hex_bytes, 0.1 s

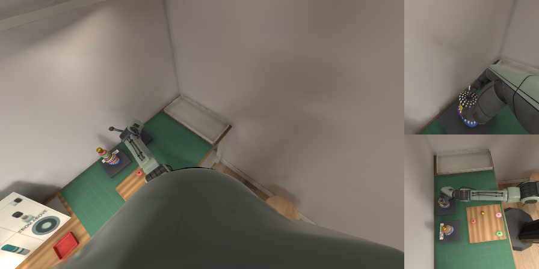R -487 835 561, -51 85 14, 28 1 96, 27, tips 20 24 149, 20 86 150, 8 54 76, -14 52 67. Base. Camera 980, 0 84 54, 100 0 0

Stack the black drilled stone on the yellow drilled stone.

7E77FF82C800800800E1C7F47B380D7FC84180D800800800800800800800800800
